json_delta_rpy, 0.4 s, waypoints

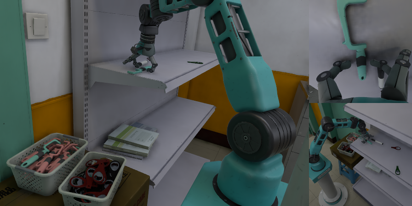R 509 -284 1097, 16 -16 -97, 99 -2 16, 38, tips 0 -27 107, 19 85 110, 0 26 109, -19 85 110. Camera 43 560 1299, 40 -85 -34, -89 -45 10

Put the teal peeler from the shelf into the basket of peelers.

{"arm": {"position": {"x": 0.8, "y": -0.2, "z": -4.3}, "rotation": {"roll": 0.0, "pitch": -0.1, "yaw": 0.0}, "grip": 0.28, "thumb": {"thumb_x": 0.0, "thumb_y": 3.9, "thumb_z": 1.4}, "index": {"index_x": 0.0, "index_y": 2.2, "index_z": -1.4}, "middle": {"middle_x": 0.0, "middle_y": -5.0, "middle_z": 0.0}, "ring": {"ring_x": 0.0, "ring_y": 2.2, "ring_z": -1.4}}}
